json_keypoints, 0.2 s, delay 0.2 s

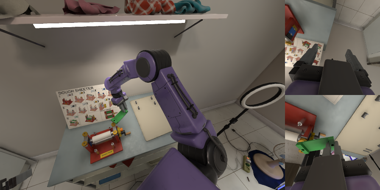R 519 -254 190, -25 -8 -96, 27 -96 1, 15. L 510 296 205, 54 -19 -82, 34 94 0, 94. Base. Head -42 42. Camera 112 -56 718, 55 -50 -67, -67 -74 0
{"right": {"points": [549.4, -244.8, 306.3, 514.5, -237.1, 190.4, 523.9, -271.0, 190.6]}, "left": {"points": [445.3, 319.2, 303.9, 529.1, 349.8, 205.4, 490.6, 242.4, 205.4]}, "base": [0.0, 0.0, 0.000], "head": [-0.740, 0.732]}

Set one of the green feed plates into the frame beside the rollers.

{"right": {"points": [561.8, -150.5, 311.3, 533.3, -132.9, 195.7, 528.6, -152.3, 195.6]}, "left": {"points": [445.1, 319.2, 303.9, 528.9, 349.7, 205.4, 490.4, 242.4, 205.4]}, "head": [-0.739, 0.732]}
